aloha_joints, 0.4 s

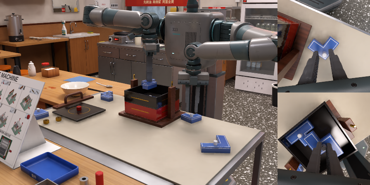R joints 102 14 -92 113 -79 87 -36, 472 23 187, 0 0 -100, -72 -70 0, 13. L joints 88 52 -97 136 -97 85 -64, 428 226 67, 0 0 -100, -51 86 0, 27. Torso joints 680. Base. Camera 1533 828 517, -74 -61 -29, -63 78 -1
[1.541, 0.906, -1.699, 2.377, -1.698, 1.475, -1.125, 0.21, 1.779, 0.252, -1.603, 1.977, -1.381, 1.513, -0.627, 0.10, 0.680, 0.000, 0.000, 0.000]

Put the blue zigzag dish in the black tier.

[1.540, 0.907, -1.699, 2.377, -1.698, 1.475, -1.127, 0.21, 1.772, 0.254, -1.607, 1.982, -1.391, 1.508, -0.626, 0.00, 0.680, 0.000, 0.000, 0.000]
